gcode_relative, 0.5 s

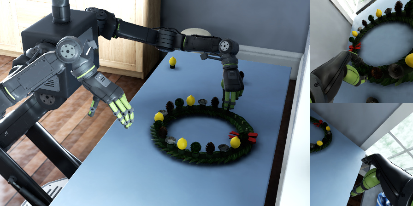R 383 -412 1075, 0 0 -100, 100 0 0, 96, tips 15 -12 123, 21 106 124, 4 106 125, -13 107 122, -28 104 102. L 621 178 843, 0 -1 -100, -41 91 -1, 32, tips 16 -23 124, 24 -70 125, 6 -70 124, -10 -43 56, -22 -41 51. Base. Camera 848 -1455 1775, -27 83 -50, 95 31 2

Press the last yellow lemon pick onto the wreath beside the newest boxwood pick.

T1 G91 G1 X-0.6 Y-0.1 Z0.2
T2 G91 G1 X-11.5 Y12.0 Z48.3 A0.1 B0.0 C1.0 S41.8
T2 M100 (thumb) -1.2 2.6 0.0
T2 M100 (index) -1.0 -3.0 0.1
T2 M100 (middle) 1.0 -2.2 1.0
T2 M100 (ring) 0.2 2.5 6.5
T2 M100 (little) -0.5 2.2 5.2
